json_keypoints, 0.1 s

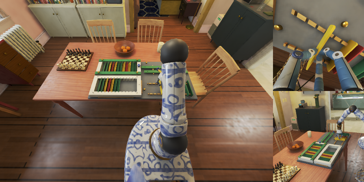R 524 -70 82, 0 0 -100, -1 -100 0, 1, tips 0 -11 146, 6 5 144, -4 5 146. Base. Head 0 57. Camera 10 151 782, 54 0 -84, 0 -100 0
{"arm": {"points": [523.6, -70.0, 201.6, 523.9, -60.1, 81.5, 523.6, -80.8, 81.6], "thumb": [0.0, -10.8, 145.9], "index": [6.2, 4.9, 144.4], "middle": [-3.7, 5.0, 145.5]}, "base": [0.0, 0.0, 0.000], "head": [-0.001, 1.001]}

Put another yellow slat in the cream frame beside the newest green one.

{"arm": {"points": [525.7, -58.7, 236.2, 525.1, -29.4, 117.3, 524.4, -78.3, 115.4], "thumb": [0.0, 15.7, 128.7], "index": [-21.6, -12.7, 119.8], "middle": [24.1, -13.3, 117.6]}, "base": [0.0, 0.1, 0.000], "head": [-0.001, 1.000]}
